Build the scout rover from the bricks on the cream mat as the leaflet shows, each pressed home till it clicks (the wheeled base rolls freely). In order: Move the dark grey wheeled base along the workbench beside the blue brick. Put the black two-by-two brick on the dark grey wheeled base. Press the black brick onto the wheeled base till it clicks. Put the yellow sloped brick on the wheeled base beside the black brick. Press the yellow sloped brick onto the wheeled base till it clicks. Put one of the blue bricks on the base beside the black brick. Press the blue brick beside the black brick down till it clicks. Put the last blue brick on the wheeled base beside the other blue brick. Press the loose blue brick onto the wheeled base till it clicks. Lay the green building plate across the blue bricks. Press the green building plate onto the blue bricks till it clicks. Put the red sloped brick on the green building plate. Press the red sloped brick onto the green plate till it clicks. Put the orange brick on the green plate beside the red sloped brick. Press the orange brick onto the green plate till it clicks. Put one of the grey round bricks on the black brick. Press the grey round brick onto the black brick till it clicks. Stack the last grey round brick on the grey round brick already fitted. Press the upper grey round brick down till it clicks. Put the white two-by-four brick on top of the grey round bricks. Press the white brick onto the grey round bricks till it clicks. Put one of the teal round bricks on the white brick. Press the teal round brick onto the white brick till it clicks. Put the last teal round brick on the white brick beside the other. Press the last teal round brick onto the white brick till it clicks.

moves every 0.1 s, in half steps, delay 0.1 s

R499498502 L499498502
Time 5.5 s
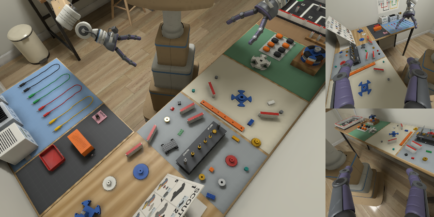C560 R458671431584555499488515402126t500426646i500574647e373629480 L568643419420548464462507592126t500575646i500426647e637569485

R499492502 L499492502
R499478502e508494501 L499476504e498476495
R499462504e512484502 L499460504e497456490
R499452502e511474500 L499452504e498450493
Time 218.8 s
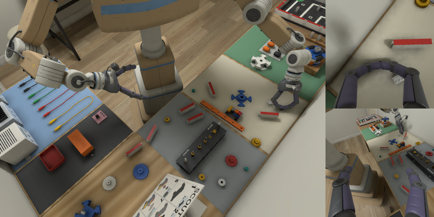C560 R466659374575555536533516407126t500426646i500574647e372622383 L623716370493586450401500514000t500508629i500496630e586635440

L498480504t500509502i500490500
L497478503t500512501i500485501
L497480503
L497482503
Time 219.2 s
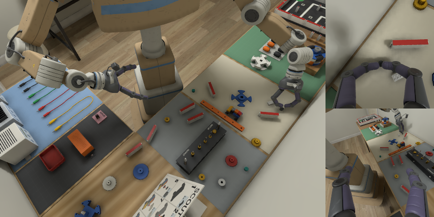C560 R466658374575555536533516407126t500426646i500574647e372622383 L623712370493587450401500514018t500519630i500484631e585637442

hold
hold
hold
hold
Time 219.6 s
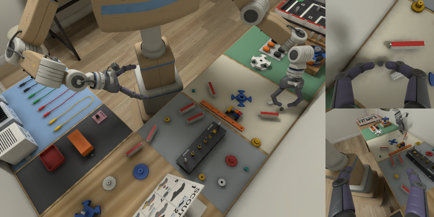C560 R466659374575555536533516407126t500426646i500574647e372622383 L623711370493587450401500514023t500520630i500481631e584637442

L499494501500482500500i500499500
L496492501500462500500
L494492503500448500500
L496492501500442500500
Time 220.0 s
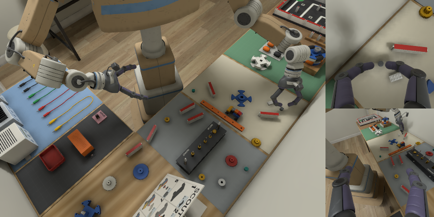C560 R466659374575555536533516407126t500426646i500574647e372622383 L623711370505587450401500489024t500520630i500480631e575644445

L497492500499446499500
L496492498499454499500
L497494500500472500500
hold
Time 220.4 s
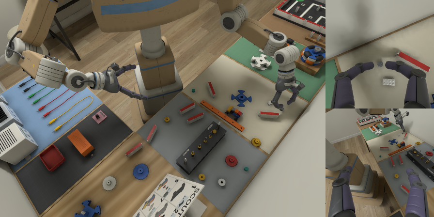C560 R466659374575555536533516407126t500426646i500574647e372622383 L623709370521587455410499457024t500520630i500480631e566648447

hold
hold
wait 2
L501498501
hold
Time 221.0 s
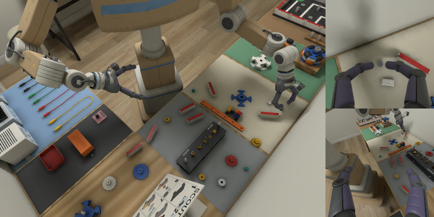C560 R466659374575555536533516407126t500426646i500574647e372622383 L623710370521587455410500457024t500520630i500480631e567648447

hold
hold
L500506503
L500516503501498499500
L499526501
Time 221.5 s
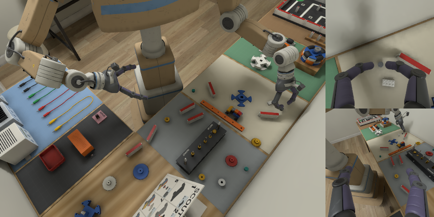C560 R466659374575555536533516407126t500426646i500574647e372622383 L623711370521587455410500457024t500520630i500480631e567648446

L499530501499498499500
L499526501
L497518503
L500508503
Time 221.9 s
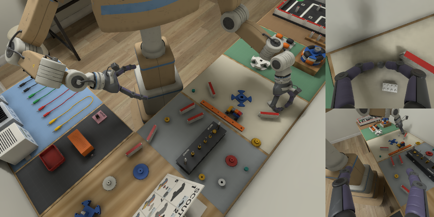C560 R466659374575555536533516407126t500426646i500574647e372622383 L623718370522586455410500456024t500520630i500480631e568647446

L500500503
Lt500501500
hold
Lt500495500i500505500
Lt500495500
